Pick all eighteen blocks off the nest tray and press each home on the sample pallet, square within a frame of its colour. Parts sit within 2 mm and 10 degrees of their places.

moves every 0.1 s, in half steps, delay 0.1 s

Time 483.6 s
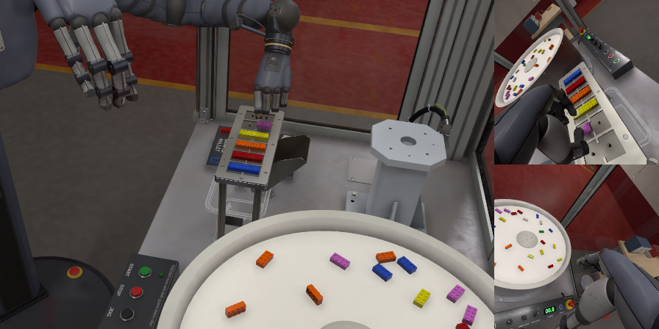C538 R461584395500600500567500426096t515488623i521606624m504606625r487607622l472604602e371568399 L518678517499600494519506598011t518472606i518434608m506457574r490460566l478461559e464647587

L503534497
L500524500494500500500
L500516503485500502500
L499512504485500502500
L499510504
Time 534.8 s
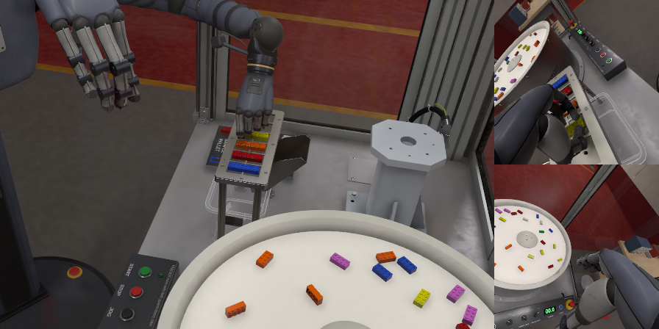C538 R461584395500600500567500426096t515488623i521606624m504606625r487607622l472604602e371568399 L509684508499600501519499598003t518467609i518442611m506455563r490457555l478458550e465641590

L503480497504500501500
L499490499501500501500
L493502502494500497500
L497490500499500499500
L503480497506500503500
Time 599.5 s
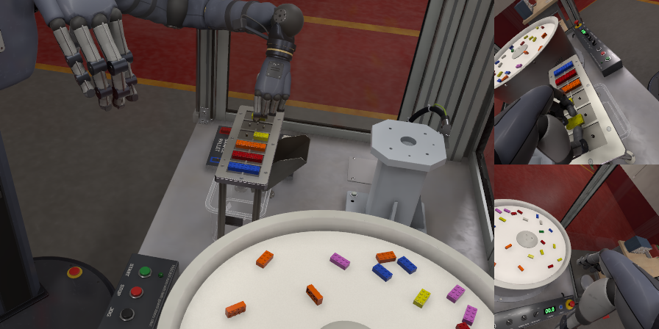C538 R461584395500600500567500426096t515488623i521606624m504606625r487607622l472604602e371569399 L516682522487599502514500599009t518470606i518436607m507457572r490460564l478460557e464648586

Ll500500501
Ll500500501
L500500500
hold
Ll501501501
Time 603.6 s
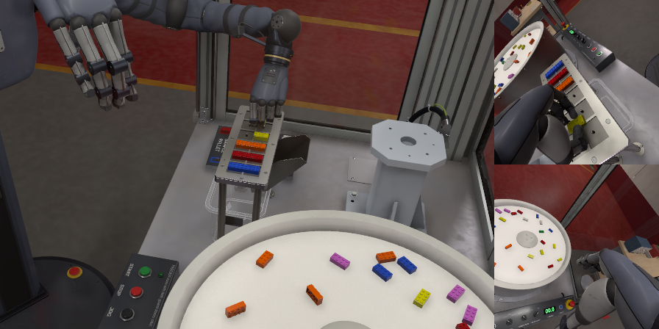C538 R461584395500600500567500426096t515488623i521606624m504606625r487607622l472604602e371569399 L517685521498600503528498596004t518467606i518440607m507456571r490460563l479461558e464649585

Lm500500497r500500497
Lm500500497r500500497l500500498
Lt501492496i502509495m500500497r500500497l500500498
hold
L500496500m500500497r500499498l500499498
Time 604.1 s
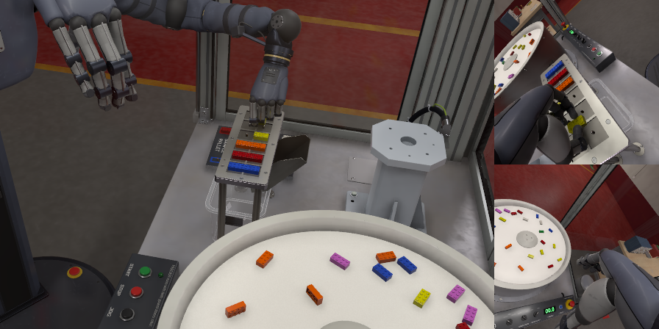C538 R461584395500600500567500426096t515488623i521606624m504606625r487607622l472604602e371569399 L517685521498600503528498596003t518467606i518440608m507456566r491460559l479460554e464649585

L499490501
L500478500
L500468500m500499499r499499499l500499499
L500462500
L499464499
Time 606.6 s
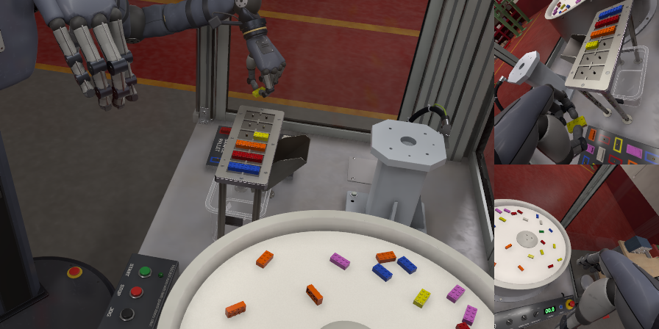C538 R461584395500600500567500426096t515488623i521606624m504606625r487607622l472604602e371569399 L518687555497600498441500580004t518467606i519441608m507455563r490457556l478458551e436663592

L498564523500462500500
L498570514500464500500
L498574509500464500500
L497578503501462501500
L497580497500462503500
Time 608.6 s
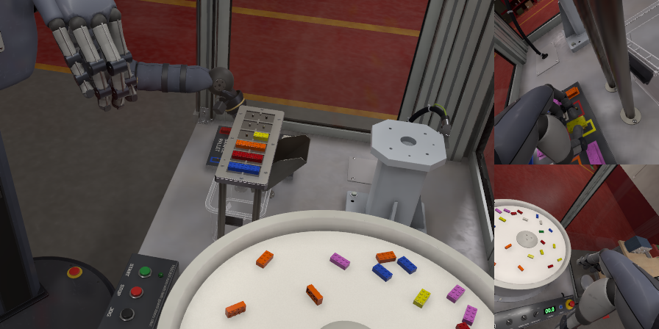C538 R461584395500600500567500426096t515488623i521606624m504606625r487607622l472604602e371569399 L517737557495599485401498516004t518467606i519441608m507455563r490457556l478458551e416683570

L499524501
L500526500494500500500
L501522499
L500516500
L499510501
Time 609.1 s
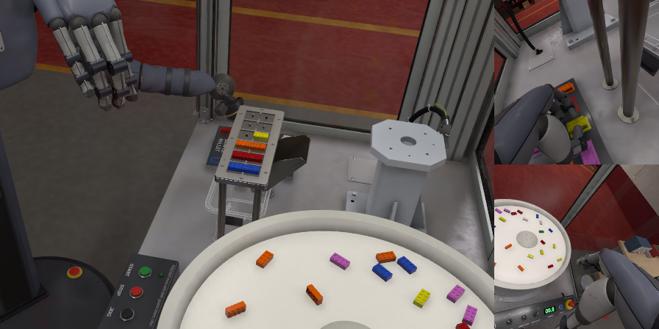C538 R461584395500600500567500426096t515488623i521606624m504606625r487607622l472604602e371569399 L517743557494597476401498517004t518467606i519441608m507455563r490457556l478458551e418683570

L500510500
L500510500
L500510500
L500510500
L500510500
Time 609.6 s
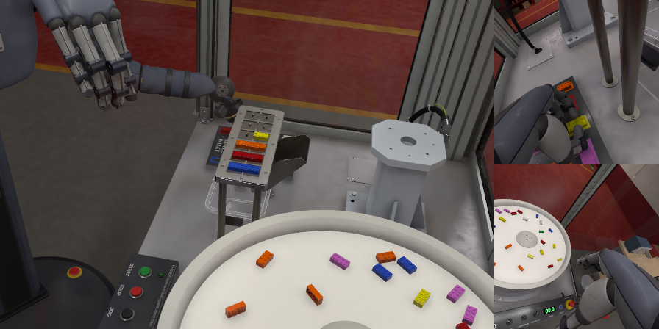C538 R460584395500600500567500426096t515488623i521606624m504606625r487607622l472604602e371569399 L517745557495597476401499517004t518467606i519441608m507455563r490457556l478458551e419683570

hold
L500510500
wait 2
L500508500t500496498i501504498
L500506500t500499500i500501500
L500504500t500502500i500499500
L500502500t500503500i500497500
Lt500505501i500495500
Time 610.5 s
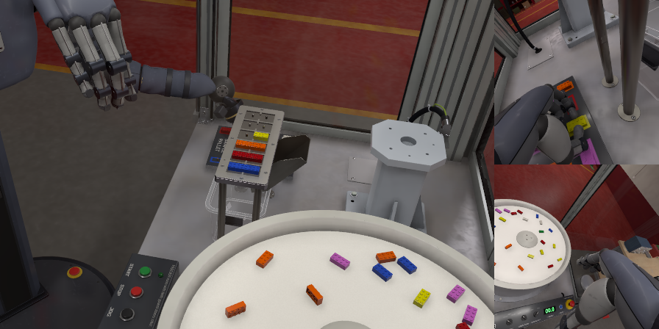C538 R460584395500600500567500426096t515488623i521606624m504606625r487607622l472604602e371569399 L517745557494597476401498517005t519468606i519440607m507455563r490457556l478458551e419683570

L499498499
L497492500t499503500i499498500
L497484500t499502500
L499482501500500497500t499500500i499499500m500501503r500502502l500501501
L497488503m500501507r500501504l500501503
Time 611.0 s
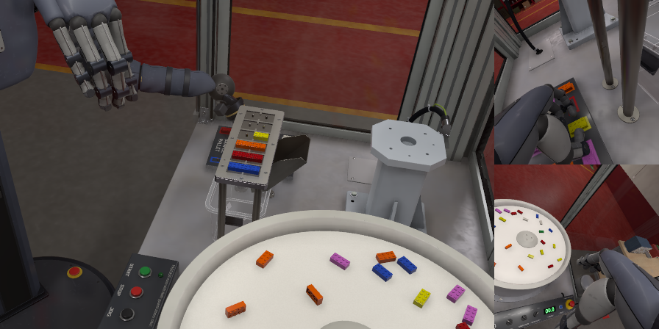C538 R461584395500600500567500426096t515488623i521606624m504606625r487607622l472604602e371569399 L517742557494597476401498517012t518472606i518436607m507455563r490457556l478459551e418683570

L497494503500500497500t500499500m500501508r500503505l501503504
Lm499500506r500501506l501501505
L500500500m499500505
Lr500499503l500500503
Lt499496500i500504500m500500502r500500503l500500503
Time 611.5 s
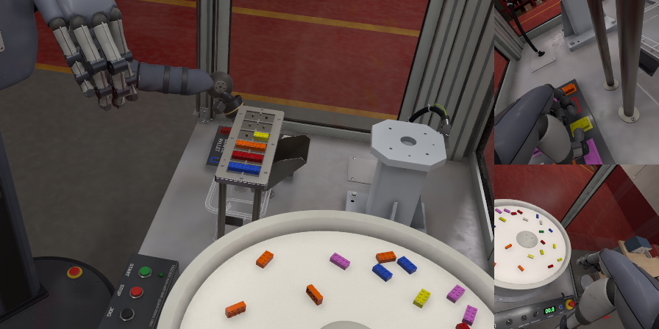C538 R461584395500600500567500426096t515488623i521606624m504606625r487607622l472604602e371569399 L517741557496597476401500517011t518471606i518435608m506457573r490460563l479461557e417682571

L501500499t499495500i500505500
Lt500496500
L500502500i501505500
L500502500t500499500i500505500
L500504500t500498500i500504500
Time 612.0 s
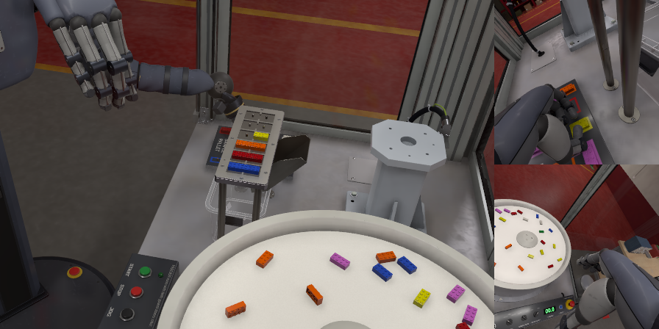C538 R461584395500600500567500426096t515488623i521606624m504606625r487607622l472604602e371569399 L517742557496597476401500517003t518467607i518441608m506457574r490460566l479461560e417682570

L500506500t500497500
L500508500t500497500i500501500
L500508500t500501500
L500508500t500496497i501506497m500500499r500500499l500500499
L500510500t502490494i503512493m500500497r500500497l500500497
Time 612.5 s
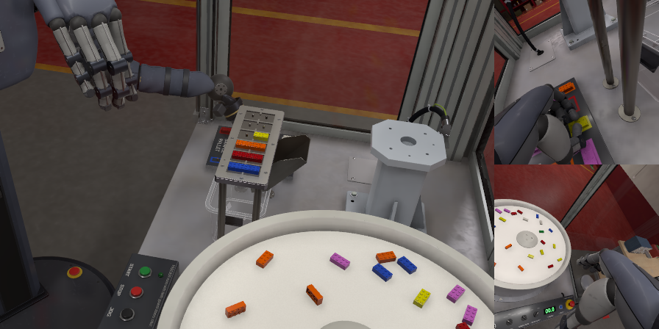C538 R461584395500600500567500426096t515488623i521606624m504606625r487607622l472604602e371569399 L517743557496597476401500517000t518464606i518443608m506457574r490460566l479461560e418683570

L500510500t502486492i503514491m500500497l501500497
L500510500t501490495i502509495m500500497r500500497
L499512499t499502503i499495503m500500502r500500502l500500502
Lr500500502l500500502
L499514499t499503504i499495503
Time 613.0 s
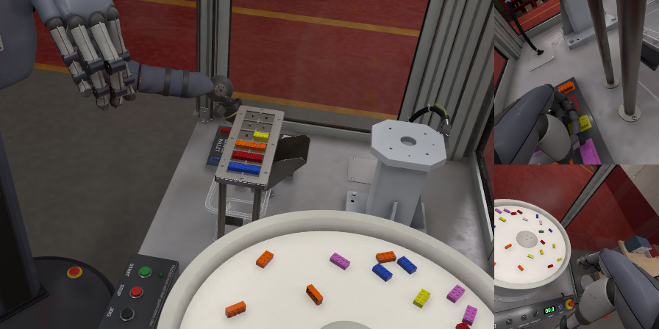C538 R460584395500600500567500426096t515488623i521606624m504606625r487607622l472604602e371569399 L517744557497597476401501516000t518460604i519448606m506457572r490460564l479461558e418683570

Lm500499502r500500502l500500501
Li499497502
Lt499504505i499497502m500500501
L497514500t499510505i498492502
L497508500t499516505i498486502
L497498500t499518505i498487501
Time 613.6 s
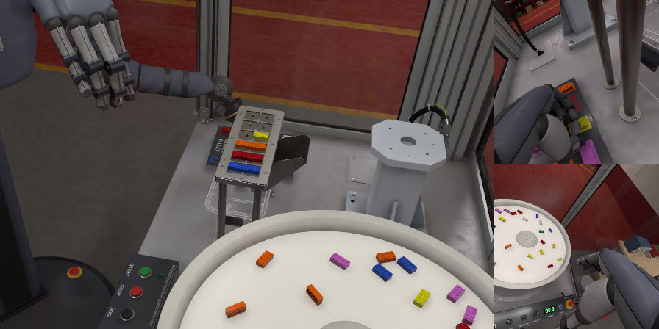C538 R460584395500600500567500426096t515488623i521606624m504606625r487607622l472604602e371569399 L517744557497597476401501516000t518462604i518440608m506457574r490460566l479461559e418683570

L497482500t499517505i499496500
L499464501499502499500t500505500i501502499e493498505
L499450504501512496500t501496498
L500440506501524493500t500493497
L503424508501532493500t500494498i500501500
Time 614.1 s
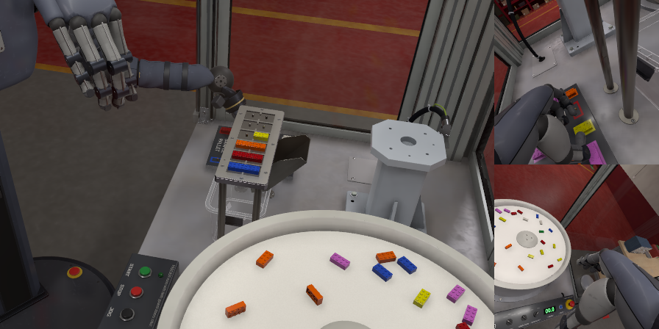C538 R460584395500600500567500426096t515488623i521606624m504606625r487607622l472604602e371569399 L517736557496597477403502522015t517476608i518434608m506457574r490460566l479461559e417682572

L505412510501536493500
L505400507502536491500
L503396503502536491500
L503396497501536493500
L504398490501538493500
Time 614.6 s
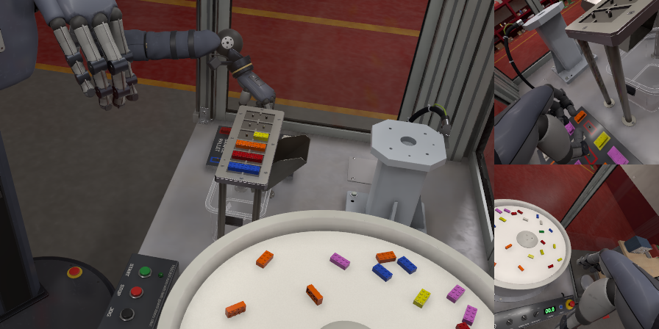C538 R461584395500600500567500426096t515488623i521606624m504606625r487607622l472604602e371569399 L518711559497598480415508552010t517471606i518435608m506457574r490460566l479461559e421673585

L505404480501536493500
L503410473503536494500
L504416463503536494500
L502422456503536494500
L500430446503536494500
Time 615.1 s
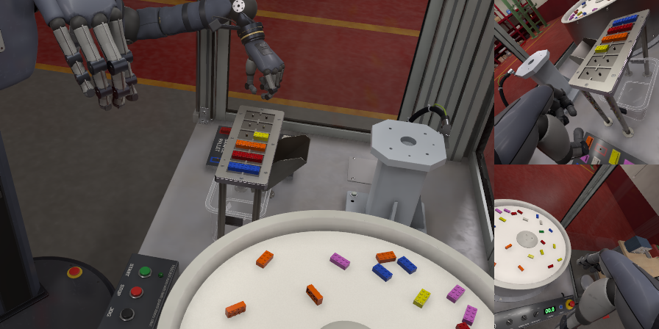C538 R461584395500600500567500426096t515488623i521606624m504606625r487607622l472604602e371569399 L518687552497599483438511578010t517471606i518435608m506457574r490460566l479461559e431664593

L500438438503538494500
L499448429501538496500
L499456424501536496500
L498464418503536494500
L498472415503536494500
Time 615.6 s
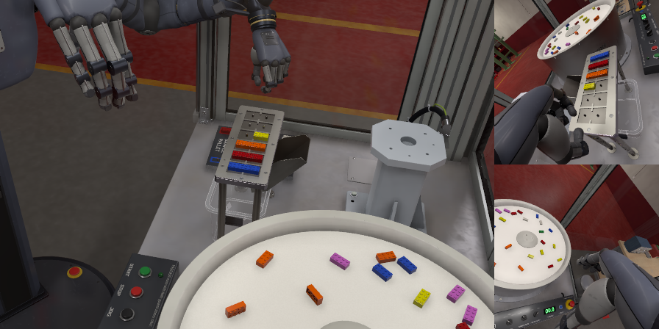C538 R461584395500600500567500426096t515488623i521606624m504606625r487607622l472604602e371569399 L518672534498599487469512594010t517471606i518435608m506457574r490460566l479461559e446657593

L497484414501536496500
L495492415501536496500
L496502421501536496500
L495512431501536496500
L497520452501532496500
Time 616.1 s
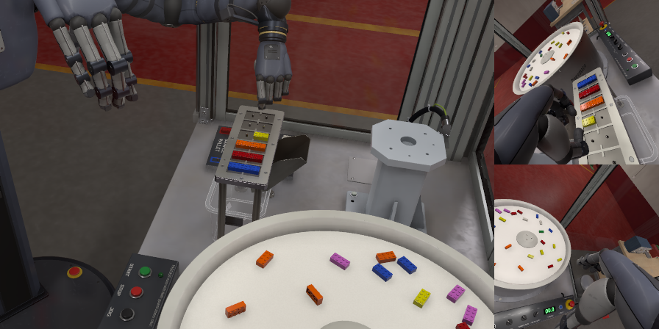C538 R461584395500600500567500426096t515488623i521606624m504606625r487607622l472604602e371569399 L517669512498600491503509600010t517471606i518435608m506457574r490460566l479461559e462648588

L498524472500526497500
L499530489500514500500
L500532497500506500500
L500522500
hold
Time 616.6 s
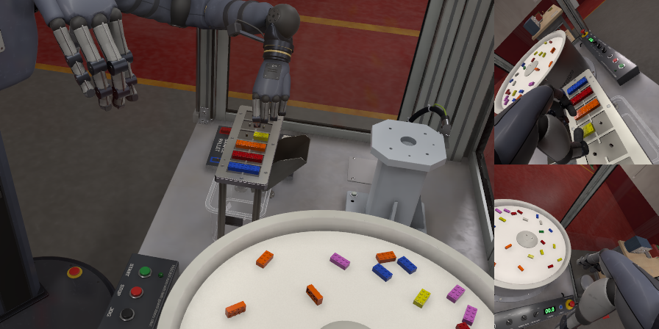C538 R461584395500600500567500426096t515488623i521606624m504606625r487607622l472604602e371569399 L517677507498600492519508598010t517471606i518435608m506457574r490460566l479461559e468646584

hold
hold
L497518500500498497500
L497536500
L497538500
L500530500
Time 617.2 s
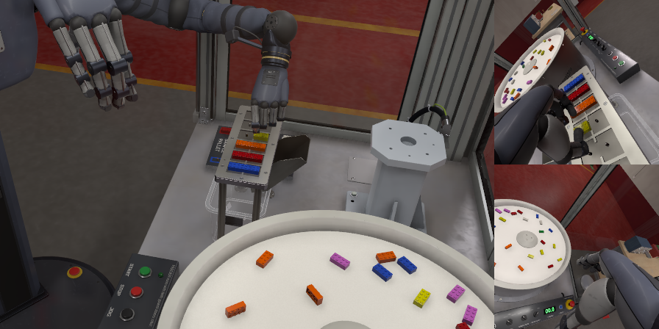C538 R461584395500600500567500426096t515488623i521606624m504606625r487607622l472604602e371569399 L516681507499600492518508598010t517471606i518435608m506457574r490460566l479461559e466649584

L500526500
L500520500
L497510500
Lt500500499
L500506500
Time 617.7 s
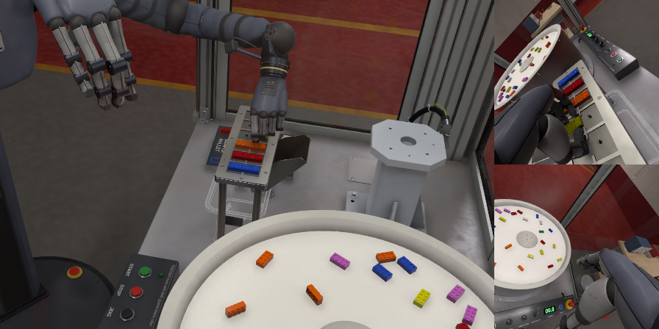C538 R460584395500600500567500426096t515488623i521606624m504606625r487607622l472604602e371569399 L516686507499600492518508598010t517471606i518435608m506457574r490460566l479461559e465651583

hold
Lt500498500i500504500
Lt500496501
Li500505500
Lt500497501i501504501
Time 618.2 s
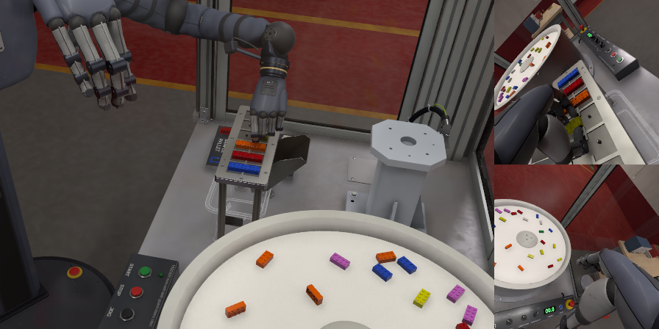C538 R460584395500600500567500426096t515488623i521606624m504606625r487607622l472604602e371569399 L516686507499600491518509598007t518470606i518438607m506457574r490460566l479461559e464651583

Lt500498500i500499500
Lt500499498i501503498r500500499
Lt501491494i502511494m500500497r500500497l500500498
Lt502483490i504517490
Lt502481489i504519488m500500497r500500497l501500497
Lt502479488i504520487m500500497r500500497
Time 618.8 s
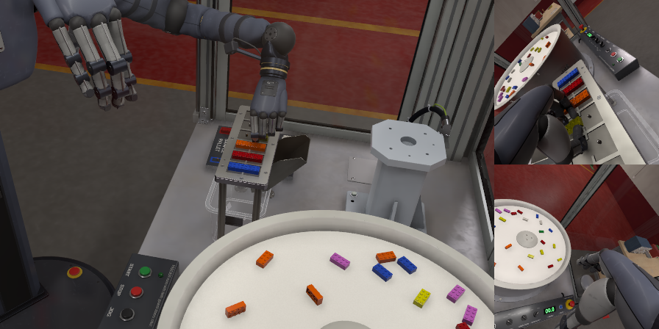C538 R460584395500600500567500426096t515488623i521606624m504606625r487607622l472604602e371569399 L516686507499600491518509598003t518467606i518440607m506457572r490460564l478461558e465651583

Lm500500497r500500497l501499498
Lm500500497r500500497l500499498
Li504521487m500500497r500500497l500500498
Lm500500497l500500498
Lm500500497r500499497l500499498
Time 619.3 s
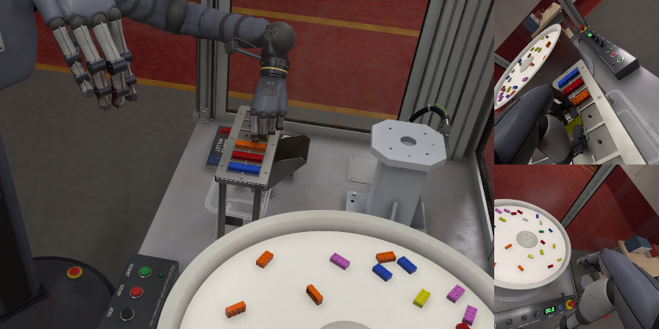C538 R460584395500600500567500426096t515488623i521606624m504606625r487607622l472604602e371569399 L517686507499600491518509598003t518467606i519440608m506457567r491460560l479460554e465651583

hold
Lt503479487m500499498l500499498
Lr499499499
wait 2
L500504500m500499499r500498499
hold
L500502500
hold
L500500500
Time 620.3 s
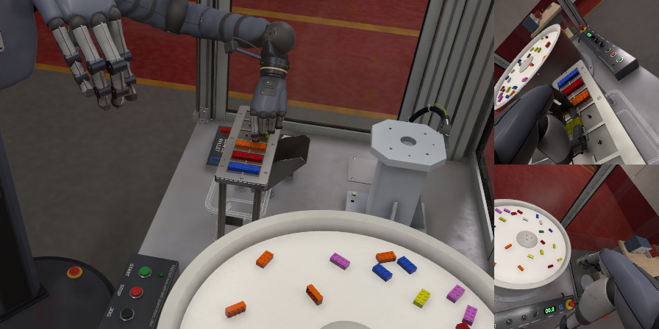C538 R460584395500600500567500426096t515488623i521606624m504606625r487607622l472604602e371569399 L516686507499600492518508598004t518467606i518440608m506455563r490457556l478459551e465651583

L500500500503500500500
L500498500t502481488i504519487l500499500
L500498500503500500500t502484491i504516490
L500498500503500500500t501488493i502512492m500500499l500499499
L500496500504500498500t501491495i502510494
Lt501489494i502511493
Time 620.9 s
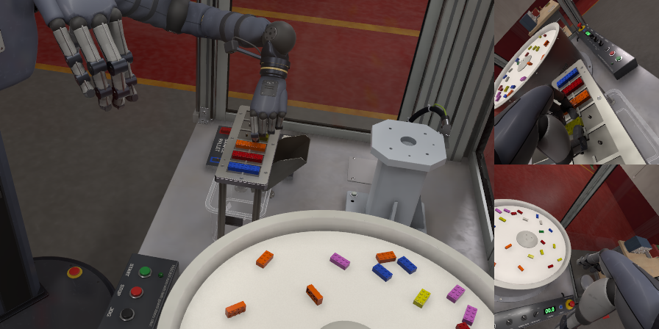C538 R461584395500600500567500426096t515488623i521606624m504606625r487607622l472604602e371569399 L516686507499600494518506598004t518467607i518441608m506455562r490457556l478458551e465650583

L500494500503500500500m500500501l500501500
L500494500503500500500t502487493i503513492
L499494499504500498500t502485491i504515490
L499494499t502483490i504517489
L499494499503500500500t502481488i503518487
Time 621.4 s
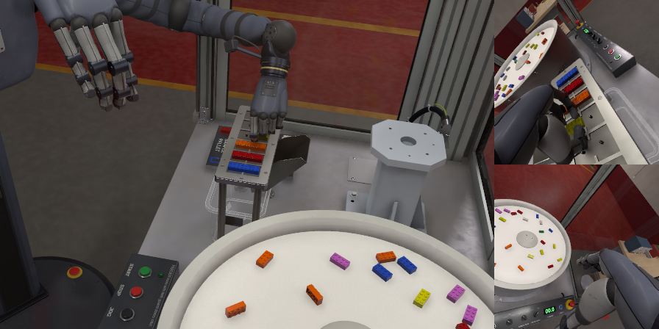C538 R461584395500600500567500426096t515488623i521606624m504606625r487607622l472604602e371569399 L517685507500600498518502598004t518467607i519441608m506455563r490457556l478458550e467649583

L499492499503500500500t503479486i505520485
hold
Lt503477485i505521485
L497490500
L499488499501498499500
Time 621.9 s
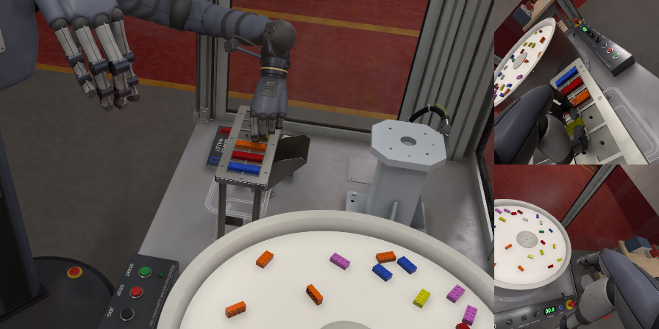C538 R461584395500600500567500426096t515488623i521606624m504606625r487607622l472604602e371569399 L516685507500600499519501598004t518467608i518441609m506455563r490457556l478458550e467648583

hold
L499488499
L499486499
L499484499
L501484499501500501500
L503484497t502477484i505522483
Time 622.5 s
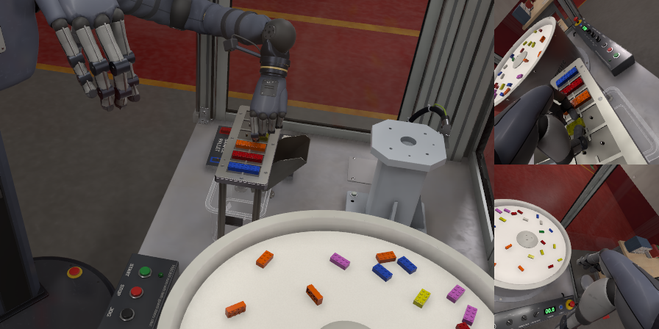C538 R461584395500600500567500426096t515488623i521606624m504606625r487607622l472604602e371569399 L516685507500600500518500598004t518467608i518441610m506455563r490457556l478458550e467647583

L497492500499500499500
L492500503496500496500
L496492502499500499500
L501484499503500503500
L497492500501500501500
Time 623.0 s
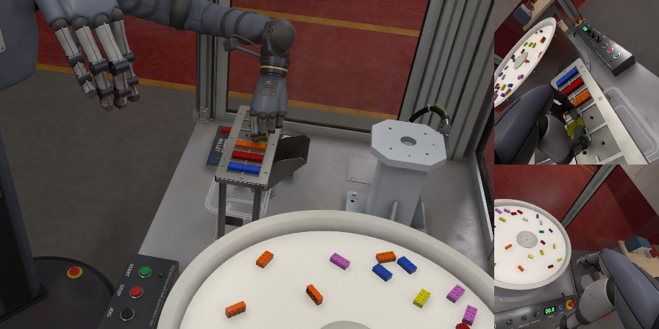C538 R461584395500600500567500426096t515488623i521606624m504606625r487607622l472604602e371569399 L517685507500600500518500598003t519467608i518442610m506455563r490457556l478458550e467648583

L490500502497500497500
L496492499499500499500
L503484497503500503500
L497492500501500501500
L490500502497500497500
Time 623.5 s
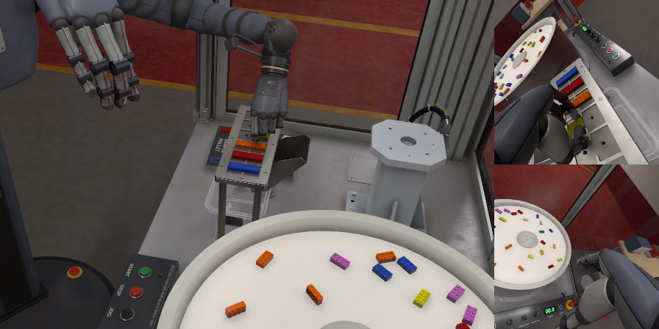C538 R461584395500600500567500426096t515488623i521606624m504606625r487607622l472604602e371569399 L517685507499600501518499598003t519467608i519442611m506455563r490457556l478458550e468647583

L496492499499500499500
L503482497504500501500
L496492499500500500500
L490500502
L496492499
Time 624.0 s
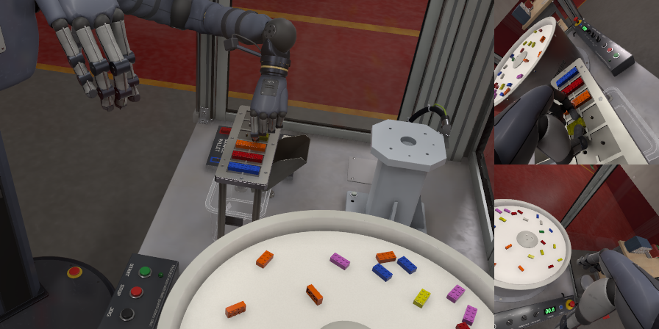C538 R461584395500600500567500426096t515488623i521606624m504606625r487607622l472604602e371569399 L517684507500600500518500598003t518466608i518441611m506455563r490457556l478458550e468647583

L501482496504500501500
L496492499501500501500
L490502502497500497500
L496490499499500499500
L501480496504502501500
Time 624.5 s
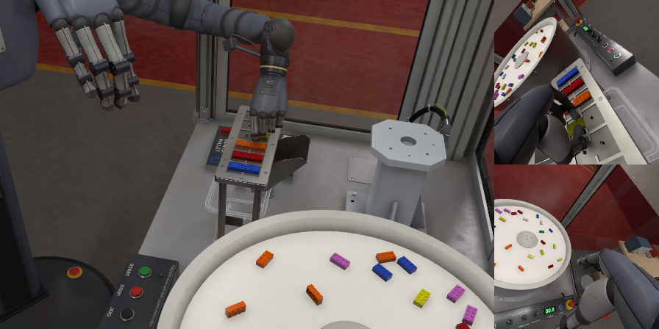C538 R461584395500600500567500426096t515488623i521606624m504606625r487607622l472604602e371569399 L516684507501600499518500598003t518466608i518441611m506455563r490457556l478458550e467648584

L497490497501502501500
L490502502494500497500
L496490499499498499500
L501480496504500501500
L497490497
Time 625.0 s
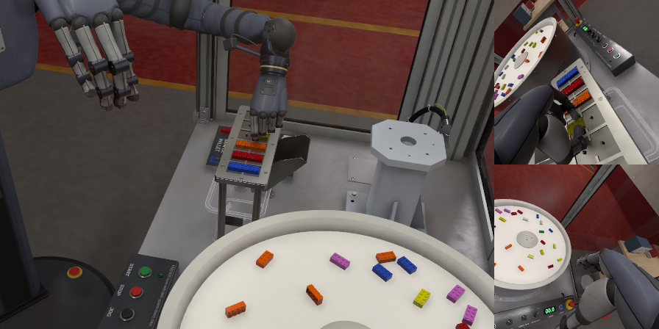C538 R461584395500600500567500426096t515488623i521606624m504606625r487607622l472604602e371569399 L516684507500600501518499598003t518466608i518442611m506455563r490457556l478458550e467647583

L490502502494500497500
L496490499499500499500
L501480496504500501500
L497490497501500501500e506488503
L490502502494500497500
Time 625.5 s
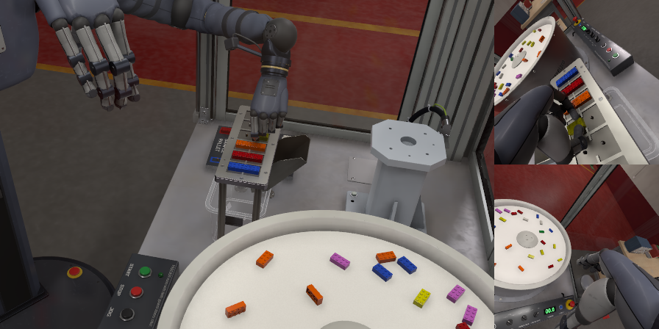C538 R461584395500600500567500426096t515488623i521606624m504606625r487607622l472604602e371569399 L517684507499600502518499598003t518466608i519442611m506455563r490457556l478458550e468647583

L496490499499500499500
L501480496504500501500
L497492497
L490502502496500496500
L496490499499500499500
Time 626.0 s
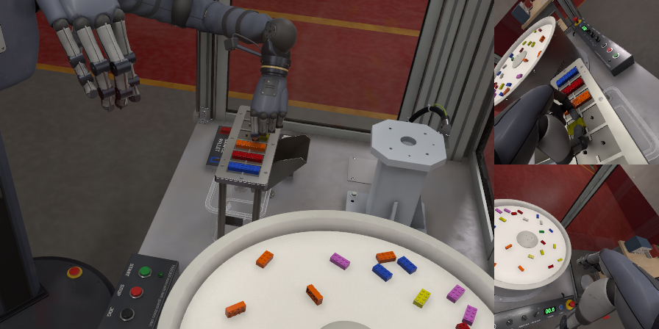C538 R461584395500600500567500426096t515488623i521606624m504606625r487607622l472604602e371569399 L516684507500600501518499598003t518466608i518442611m506455563r490457556l478458550e468646584

L503480494506500503500
L501484496503500503500
L499490499497500497500
L497492500
hold
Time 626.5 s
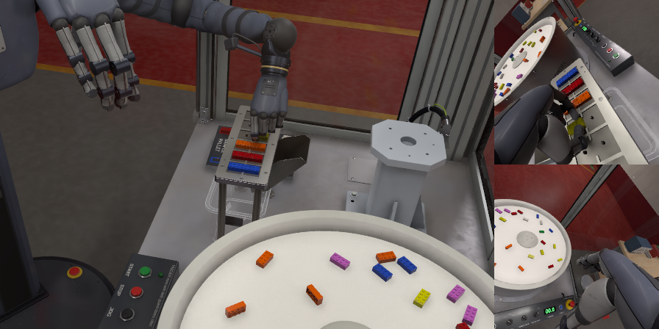C538 R461584395500600500567500426096t515488623i521606624m504606625r487607622l472604602e371569399 L517684507500600501518499598003t518466608i519442611m506455563r490457556l478458550e468646583

hold
L494500500497500500500
L490504502
L496492499501500501500
L503480494506500503500
L497492497501500499500
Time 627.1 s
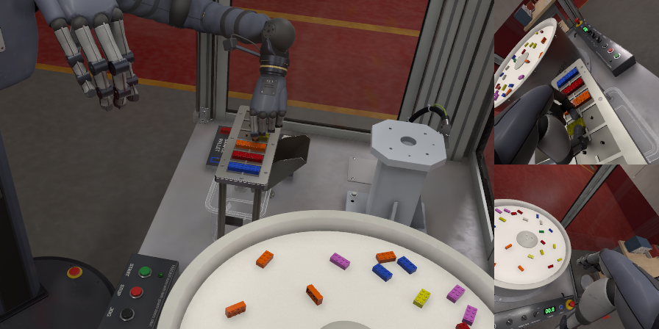C538 R461584395500600500567500426096t515488623i521606624m504606625r487607622l472604602e371569399 L516684507500600500518500598003t518466608i518442611m506455563r490457556l478458550e467646584

L490502502496500496500
L496492499499500499500
L501482496504500504500
L497492497501500501500
L492502500496500496500
